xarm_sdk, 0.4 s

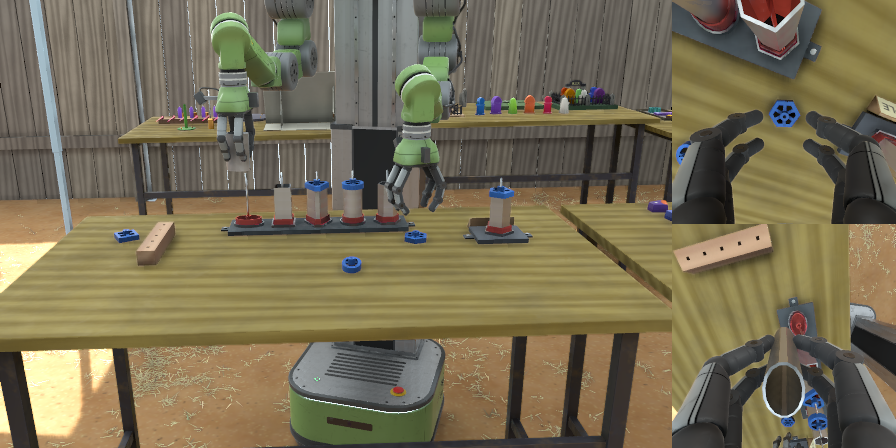R 505 -169 188, 1 0 -100, -99 -14 -1, 17, tips 19 -16 146, 18 17 145, -18 17 146, -18 -17 146. L 442 220 80, 0 0 -100, -63 78 0, 47, tips 19 32 147, 18 -31 147, -18 -32 147, -18 32 147. Base. Camera 1782 469 478, -91 -29 -31, -30 95 -2
right.set_servo_cartesian([504.6, -168.8, 187.7, -179.3, 0.1, -81.7])
right.set_gripper_position(117)
right.move_thumb(18.9, -16.4, 145.5)
right.move_index(18.4, 16.9, 145.4)
right.move_middle(-18.4, 16.8, 145.6)
right.move_ring(-18.4, -17.0, 145.5)
left.set_servo_cartesian([442.2, 220.2, 80.3, 179.9, -0.1, -141.1])
left.set_gripper_position(317)
left.move_thumb(18.6, 31.6, 146.6)
left.move_index(18.4, -31.4, 146.8)
left.move_middle(-18.4, -31.8, 146.5)
left.move_ring(-18.4, 31.8, 146.6)
base.move(0.0, 0.0, 0.0)

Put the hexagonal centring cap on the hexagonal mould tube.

right.set_servo_cartesian([471.9, -167.1, 143.4, -180.0, 0.0, -70.7])
right.set_gripper_position(17)
right.move_thumb(18.2, 3.7, 136.0)
right.move_index(20.4, -11.1, 131.4)
right.move_middle(-16.4, -12.2, 131.6)
right.move_ring(-16.9, 12.0, 131.5)
left.set_servo_cartesian([445.4, 224.2, 44.8, 180.2, 0.1, -141.7])
left.move_thumb(18.5, 32.3, 146.0)
left.move_index(18.4, -31.5, 146.2)
left.move_middle(-18.4, -32.2, 146.5)
left.move_ring(-18.4, 32.2, 146.2)
